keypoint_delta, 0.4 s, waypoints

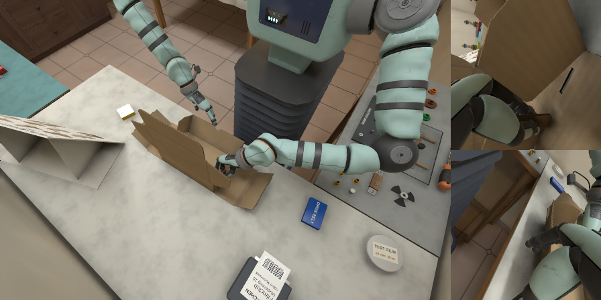R -87 634 511, 0 100 0, 70 0 -71, 81, tips 13 -12 102, 17 88 105, 4 91 104. L -22 658 272, -25 88 -40, 85 0 -52, 0, tips 12 -32 104, 18 -40 105, 5 -41 104. Base. Camera 684, -2 87 49, 100 2 0

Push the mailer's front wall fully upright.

R486483479500499500500499500t500500500i500502499m500500500 L500506500503501500503501500t509465479i497524485m499509496 B500500500
